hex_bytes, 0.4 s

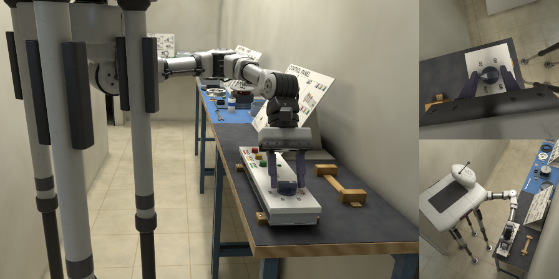R 181 322 679, 4 85 -53, -100 0 -8, 49. Base. Camera 405, 1 32 95, 100 -3 0

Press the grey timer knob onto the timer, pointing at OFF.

843807782800800800928800800800
